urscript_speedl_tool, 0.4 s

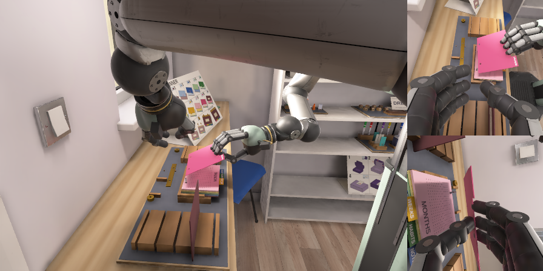R 42 324 659, -95 22 -23, -24 -97 7, 0, tips 0 -8 143, 23 5 146, 0 5 145, -23 4 146. L -72 207 510, 6 70 71, 100 0 -9, 12, tips 0 16 145, 23 -14 146, 0 -14 146, -23 -15 146. Base. Camera 455, 0 38 92, 100 0 0

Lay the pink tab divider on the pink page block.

speedl(in_tool([0.020, -0.070, -0.007, -0.42, -0.20, -0.20]), a=5) # right
rq_move(255) # right
set_thumb([0.000, -0.003, 0.001]) # right
set_index([0.000, 0.000, -0.004]) # right
set_middle([0.000, 0.000, 0.000]) # right
set_ring([0.000, 0.000, 0.000]) # right
speedl(in_tool([-0.001, 0.000, -0.001, 0.00, 0.00, 0.00]), a=5) # left
rq_move(229) # left
set_thumb([0.000, 0.000, 0.000]) # left
set_index([0.000, 0.000, 0.000]) # left
set_middle([0.000, 0.000, 0.000]) # left
set_ring([0.000, 0.000, 0.000]) # left
set_base([0.000, 0.000, 0.000])
